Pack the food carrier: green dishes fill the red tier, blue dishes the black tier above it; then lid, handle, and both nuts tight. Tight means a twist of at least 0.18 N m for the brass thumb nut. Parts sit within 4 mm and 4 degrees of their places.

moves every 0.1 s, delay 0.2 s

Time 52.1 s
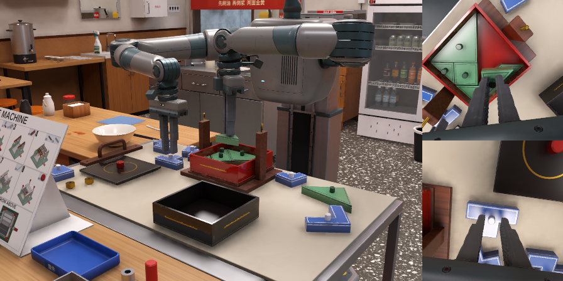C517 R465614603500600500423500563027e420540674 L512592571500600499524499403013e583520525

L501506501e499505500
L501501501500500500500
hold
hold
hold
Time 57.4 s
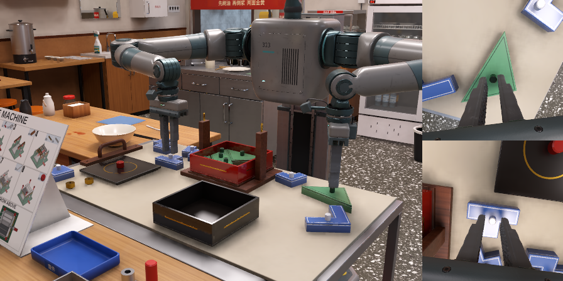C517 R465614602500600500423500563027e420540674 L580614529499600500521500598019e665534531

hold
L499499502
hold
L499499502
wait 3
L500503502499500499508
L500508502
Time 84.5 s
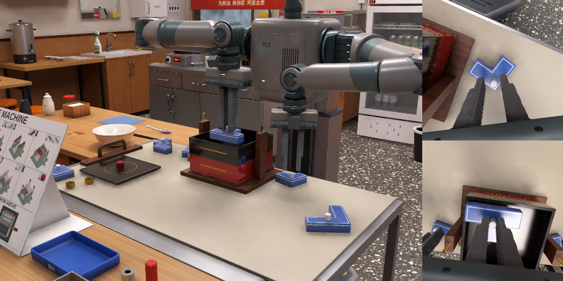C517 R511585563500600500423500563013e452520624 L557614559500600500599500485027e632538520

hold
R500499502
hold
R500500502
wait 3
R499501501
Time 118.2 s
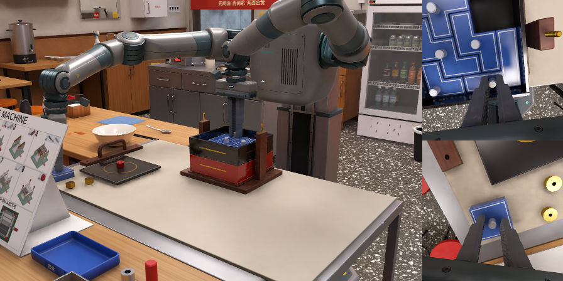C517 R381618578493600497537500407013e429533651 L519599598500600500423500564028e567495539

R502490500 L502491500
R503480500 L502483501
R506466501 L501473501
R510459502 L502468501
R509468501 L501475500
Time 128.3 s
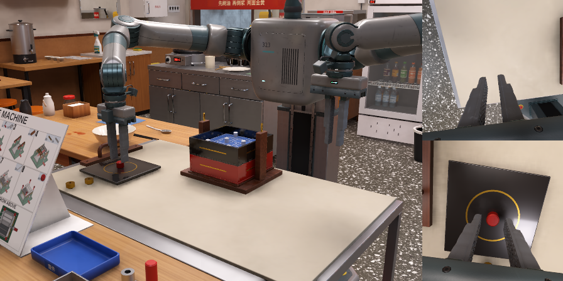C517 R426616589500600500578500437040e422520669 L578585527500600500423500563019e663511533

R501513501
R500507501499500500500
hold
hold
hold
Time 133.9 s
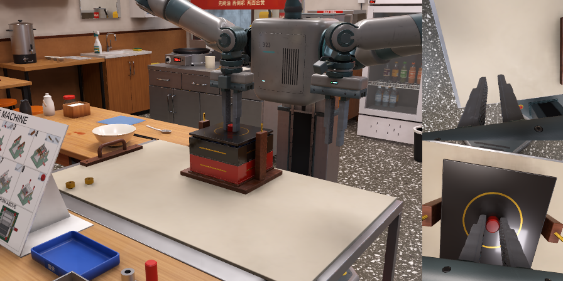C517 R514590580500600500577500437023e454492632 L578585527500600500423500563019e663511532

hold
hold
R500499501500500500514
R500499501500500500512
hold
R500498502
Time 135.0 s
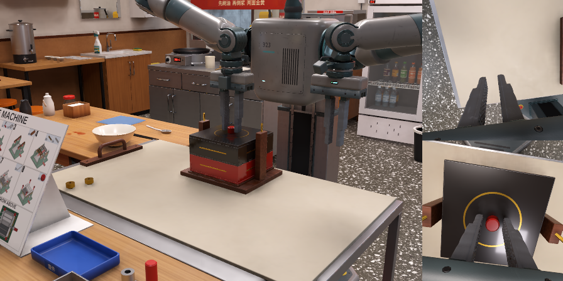C517 R514588580500600500577500437035e454490633 L578585527500600500423500563019e663511533

R464466518
R449485524
R441503528
R435517531
R433522532e461521548
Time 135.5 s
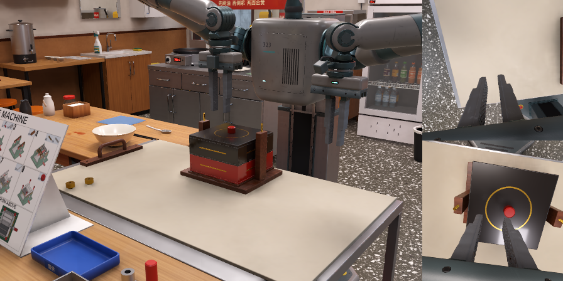C517 R504575584500600500577500437035e447485645 L578585527500600500423500563019e663511532

R433524532e464522550
R432524532e467523551
R432524532e470525552
R432524532e474526551
R432525532e477526552
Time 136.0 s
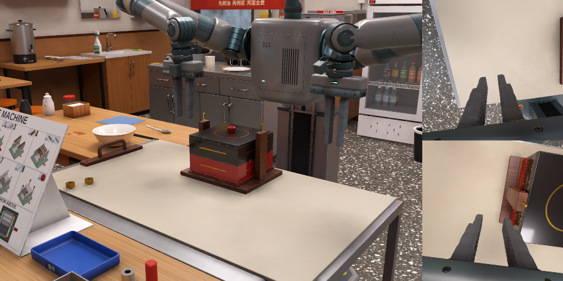C517 R472585599501600500577499437035e428495672 L578585527500600500423500563019e663511533

R431525532e481525550
R432524532500500501500e485524547
R432524532e488524544
R432524532e491522541
R433524531
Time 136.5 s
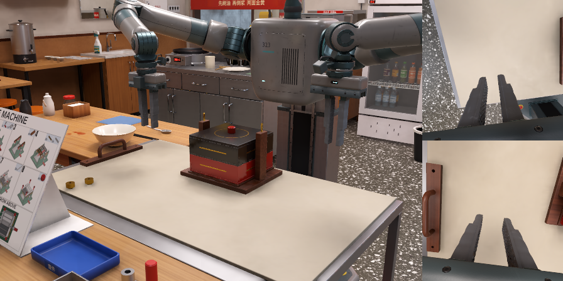C517 R442596613501600500578499437035e420506694 L578585527500600500423500563019e663511533

R440524529
R449522524
R463517518
R475512512
R487506506
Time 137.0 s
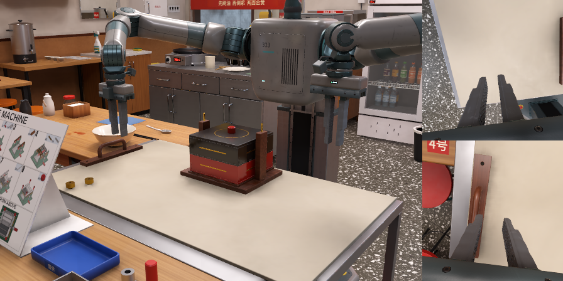C517 R418606624501600500578499437035e418514706 L578585527500600500423500563019e663511533

hold
hold
hold
hold
hold
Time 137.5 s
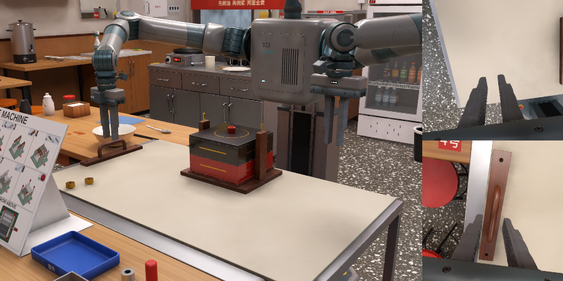C517 R411609627500600500578500437035e418517709 L578585527500600500423500563019e663511533

R501499500
R502499500
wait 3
R501503501500500500497
R501508502500500500507
R501514502
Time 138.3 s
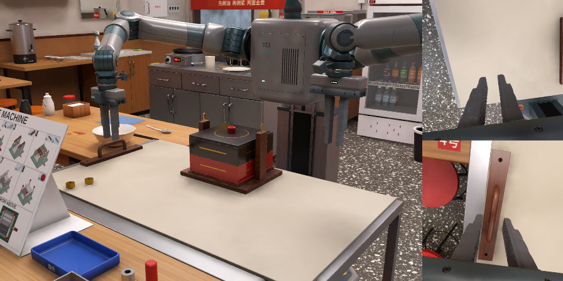C517 R412609627500600500578500437035e418517708 L578585527500600500423500563019e663511533

R501516502
R501515501
R500512501
hold
hold
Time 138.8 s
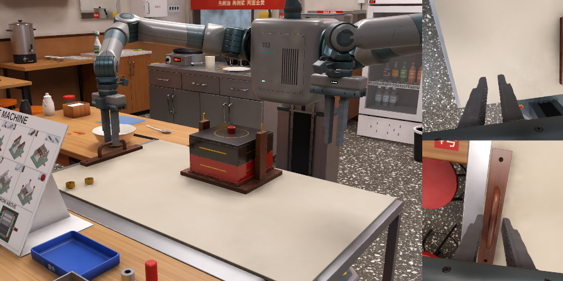C517 R412615627500600500578500437032e417519707 L578585527500600500423500563019e663511533

hold
hold
R501500501500500500468
Re500498495
hold
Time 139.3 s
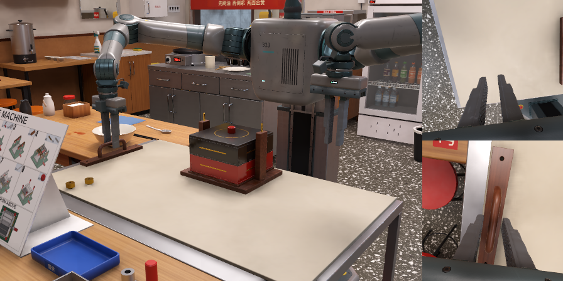C517 R412616627500600500578500437031e417520707 L578585527500600500423500563019e663511533

R501499501
R501491500
R502481500
R505468498499498500500
R507461498500497500500
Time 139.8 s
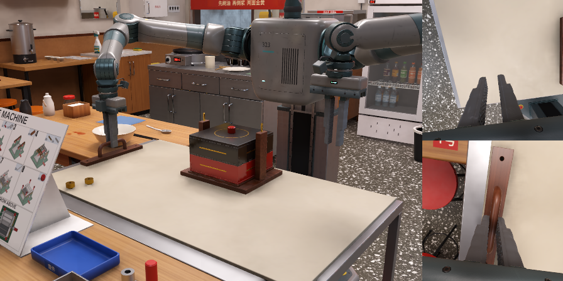C517 R412614627500600500578500437013e417518708 L578585527500600500423500563019e663511533

R507469498500497500500
hold
R502494501
R500498501
hold
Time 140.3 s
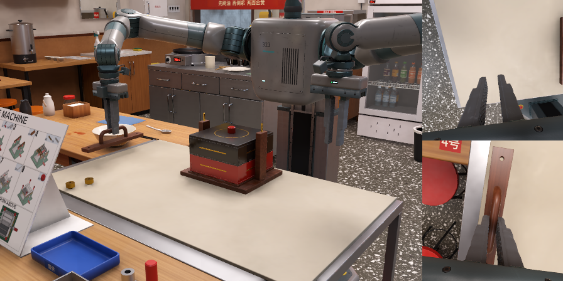C517 R414604626500600500579500439013e418514709 L578585527500600500423500563019e663511533

hold
hold
R510494497500496500500
R520489492500492500500e501492490
R534480485500486500500e502487483
R545475480500481500500e504481476
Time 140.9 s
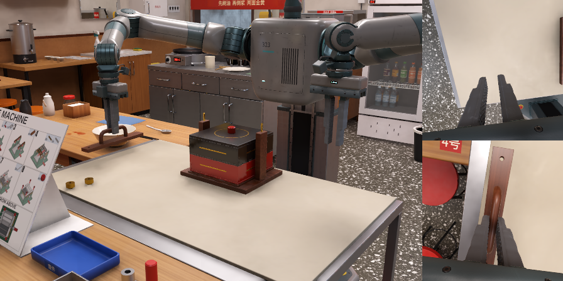C517 R414604626500600500580500440013e418514709 L578585527500600500423500563019e663511533

R554469476500477500500
R559467475500474500500
R562466474500473500500
R563466474500473499500e511476459
R563466473500473499500
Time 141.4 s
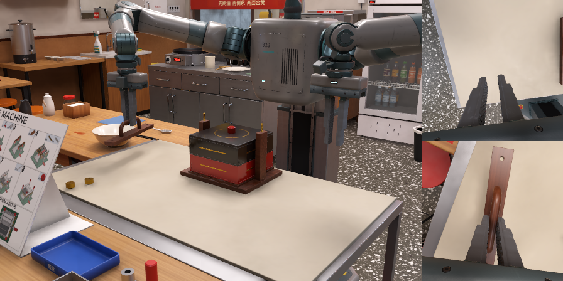C517 R436592616499600500595501469013e420505696 L578585527500600500423500563019e663511533

R563465473500473499500
R563465473500473500500
R563465474500473499500e521476453
R562465474499473499500e525476453
R562465474499473499500
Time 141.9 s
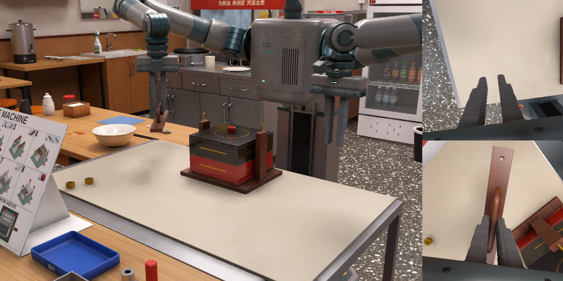C517 R460579605499600500600501505013e425496681 L578585527500600500423500563019e663511533

R562466474499473500500
R562466474500473500500
R562467474500473499500
R561470474500474499500e536485454
R557483476499475499500e535492456
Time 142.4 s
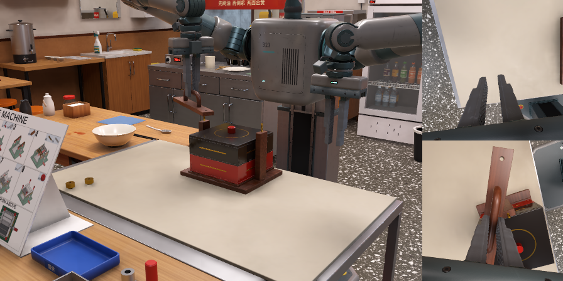C517 R487564593499600500589501545013e437486661 L578585527500600500423500563019e663511533

R552499479499477500500e532500457
R541519484499482500500e523512462
R529531488500487499500e515518468
R516531494500493499500e506518479
R507524498
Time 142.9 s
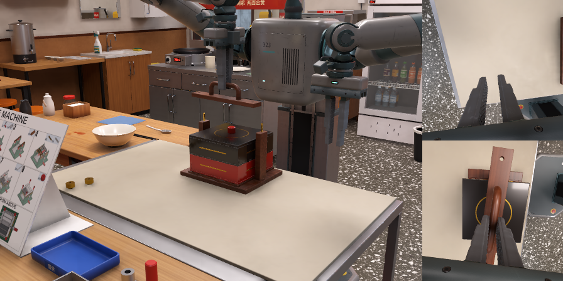C517 R512561581499600500566501575013e452485639 L578585527500600500423500563019e662511532

R502513501
hold
hold
hold
hold
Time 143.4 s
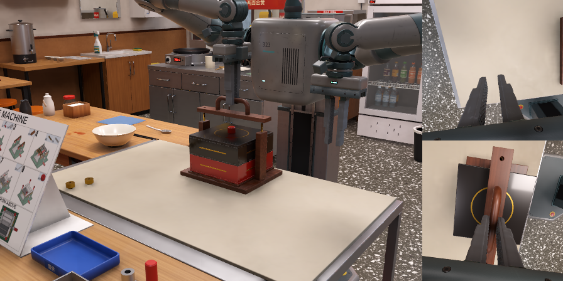C517 R515569580500600500563500578013e452488636 L578585527500600500423500563019e663510532

hold
hold
R499499503
hold
hold
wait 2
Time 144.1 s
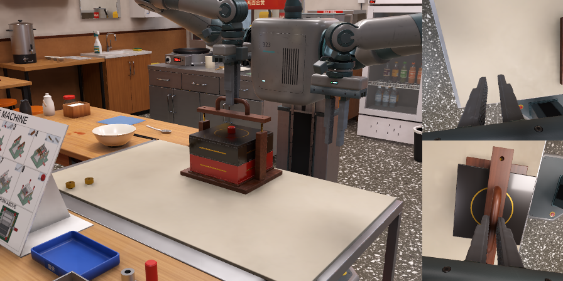C517 R515569580500600500563500578013e452488636 L578585527500600500423500563019e663510532

R499500501
R498501501
R498503501
R499504501499500500500
R500505501
R500504501
R500503501
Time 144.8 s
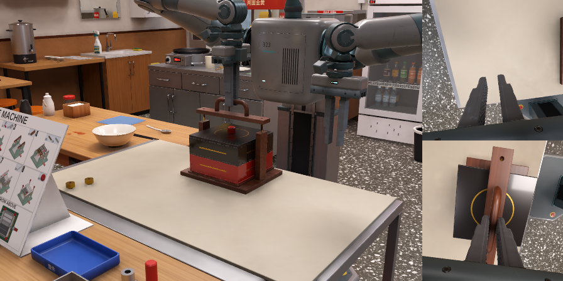C517 R514571580500600500563500578013e452489636 L578585527500600500423500563019e663510532

hold
hold
hold
R500504502
R500510502
